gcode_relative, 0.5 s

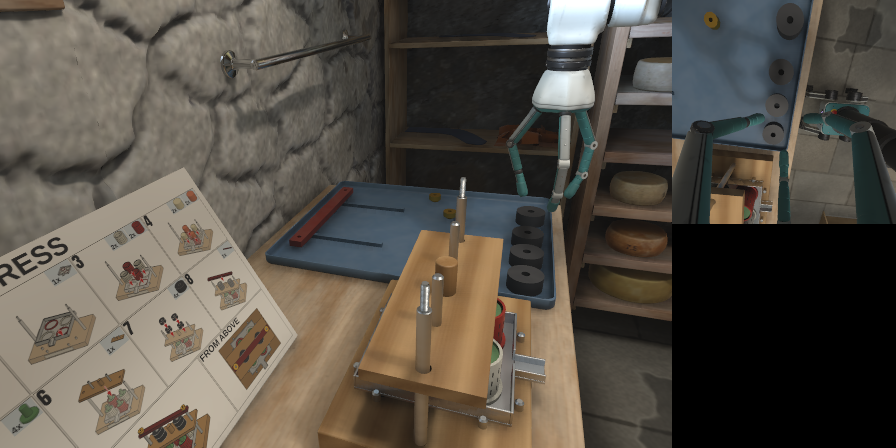R 427 -144 149, 0 0 -100, -90 44 1, 67, tips 0 -40 200, 34 20 199, -34 20 199. Base. Camera 531 621 453, 31 -85 -43, -95 -31 -6

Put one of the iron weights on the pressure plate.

G91 G1 X9.3 Y-65.7 Z-58.5 A0.1 B-0.2 C17.2 S67.9
